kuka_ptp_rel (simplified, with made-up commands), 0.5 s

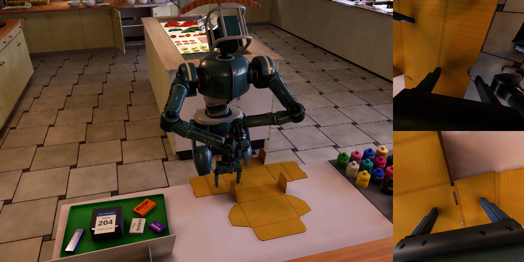R joints 73 29 -99 88 74 -74 63, 464 -118 776, 0 -2 -100, 1 -100 2, 99. L joints 67 14 -118 120 28 -90 31, 305 27 762, 47 1 -88, -88 -1 -47, 80. Torso joints 386. Base. Camera 1646 -544 1790, -84 20 -50, 24 97 -2

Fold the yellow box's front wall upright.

R: GRIP(100.0)
L: PTP_REL {A1 1.56, A2 1.19, A3 1.34, A4 -0.73, A5 0.88, A6 1.73, A7 -1.92}
